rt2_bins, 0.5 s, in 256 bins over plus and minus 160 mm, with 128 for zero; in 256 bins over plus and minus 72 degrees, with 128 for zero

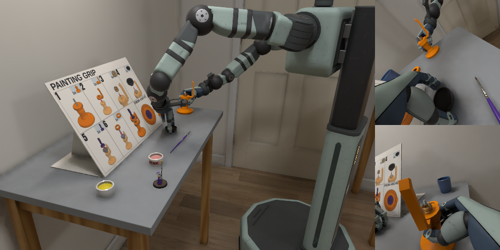R 523 207 844, -27 86 -43, 95 30 0, 24, tips 12 19 105, 17 56 106, 3 56 105, -10 56 102. L 428 410 818, -11 -9 -99, -63 77 0, 62, tips 13 -2 104, 20 -77 105, 5 -77 105, -9 -34 55. Base. Camera -244 1151 1258, 57 -72 -40, -78 -62 0

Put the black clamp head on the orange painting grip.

0 128 128 128 128 128 128 226 129 128 127 128 128 128 128 128 128 128 128 128 128 128 128 128 128 128 108 128 121 128 128 135 128 128 135 128 128 128 128 128 128 128
